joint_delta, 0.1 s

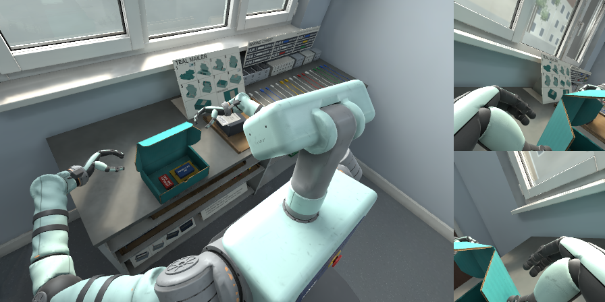R joints 52 47 -29 70 146 -69 16, 594 -156 895, -36 85 -37, 91 41 5, 38, tips 13 14 104, 18 65 105, 3 65 105. L joints 46 51 -24 75 146 -69 17, 580 192 897, -32 -87 -38, -93 37 -6, 39, tips 13 -13 105, 18 -65 106, 4 -66 105. Torso joints 180. Base. Camera 44 280 1537, 44 -50 -75, -63 -76 14

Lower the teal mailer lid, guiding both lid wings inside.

R498497503499504501497501t500499500i500501500m500500500 L497495501504495516502501t500500500i500500500m500500500 B500500500
